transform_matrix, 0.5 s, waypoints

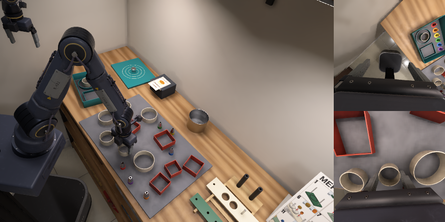R 140 -504 899, 0 0 -100, -50 -87 0, 59. L 472 57 1154, 0 0 -100, 0 -100 0, 110. Base. Camera -414 -662 1791, 68 -1 -73, 11 -99 12
right matrix: 0.866 -0.500 0.002 0.140 -0.500 -0.866 0.000 -0.504 0.002 -0.001 -1.000 0.899; gripper: 0.059
left matrix: 1.000 0.000 -0.002 0.472 0.000 -1.000 0.002 0.057 -0.002 -0.002 -1.000 1.154; gripper: 0.110
base: 0.000 0.000 0.000

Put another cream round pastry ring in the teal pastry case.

right matrix: 0.870 -0.493 0.000 0.150 -0.493 -0.870 0.006 -0.503 -0.003 -0.005 -1.000 0.959; gripper: 0.055
left matrix: 1.000 0.000 -0.001 0.472 0.000 -1.000 0.001 0.057 -0.001 -0.001 -1.000 1.155
base: 0.000 0.000 0.001
